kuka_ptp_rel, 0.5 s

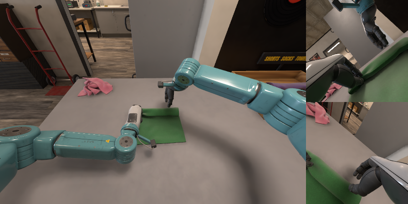R joints 91 24 -81 85 58 -74 61, 616 -75 882, -14 9 -99, 99 5 -14, 26, tips 15 26 124, 21 68 126, 4 68 125. L joints 73 28 -99 113 -22 -87 103, 568 63 850, 67 -6 -74, -74 -4 -67, 0, tips 16 -37 125, 22 -53 126, 7 -52 126. Torso joints 225. Base. Head 0 43. Camera 186 0 1284, 73 0 -68, 0 -100 0

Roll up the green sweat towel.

R: PTP_REL {A1 -1.48, A2 -0.06, A3 -0.75, A4 0.35, A5 -2.00, A6 0.44, A7 1.68}
